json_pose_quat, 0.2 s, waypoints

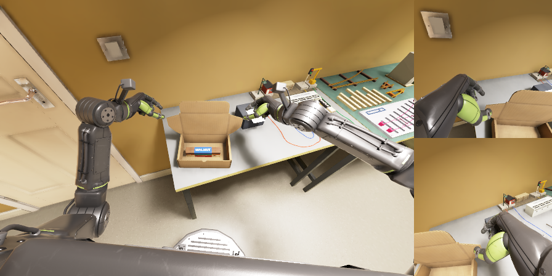R 551 -111 203, 19 68 -70, 97 -26 0, 21, tips 15 22 124, 15 72 126, 7 43 74, -10 40 66, -21 39 59. L 517 214 216, 28 -60 -75, -92 -39 -3, 20, tips 15 -22 124, 15 -72 125, 6 -44 74, -10 -40 66, -21 -39 60. Base. Head 5 52. Camera 98 6 618, 61 5 -79, 8 -100 0
{"right": {"position": [0.551, -0.111, 0.203], "rotation": [0.233, -0.733, -0.561, -0.306], "gripper": 0.021, "thumb": [0.015, 0.022, 0.124], "index": [0.015, 0.072, 0.126], "middle": [0.007, 0.043, 0.074], "ring": [-0.010, 0.040, 0.066], "little": [-0.021, 0.039, 0.059]}, "left": {"position": [0.517, 0.214, 0.216], "rotation": [0.185, 0.777, -0.520, 0.302], "gripper": 0.020, "thumb": [0.015, -0.022, 0.124], "index": [0.015, -0.072, 0.125], "middle": [0.006, -0.044, 0.074], "ring": [-0.010, -0.040, 0.066], "little": [-0.021, -0.039, 0.060]}, "base": [0.000, 0.000, 0.000], "head": [0.082, 0.911]}

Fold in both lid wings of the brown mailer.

{"right": {"position": [0.551, -0.112, 0.203], "rotation": [0.232, -0.733, -0.564, -0.303], "ring": [-0.010, 0.040, 0.065]}, "left": {"position": [0.525, 0.215, 0.205], "rotation": [0.199, 0.775, -0.506, 0.321], "gripper": 0.021, "thumb": [0.015, -0.023, 0.124], "little": [-0.021, -0.039, 0.059]}, "head": [0.076, 0.913]}
